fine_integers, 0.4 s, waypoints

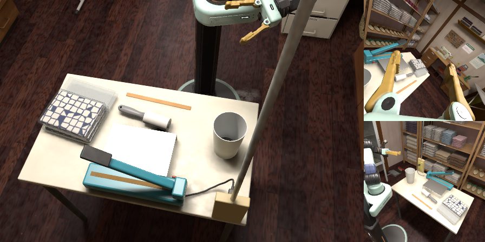R 368 -15 1197, 25 -96 -7, -89 -26 37, 100. Camera 1075 -244 1891, -50 4 -87, 12 99 -2
36767,-1462,119672,15721,-7921,10865,10000

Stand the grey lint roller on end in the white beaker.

36770,-1530,109792,15718,-7922,10870,10000
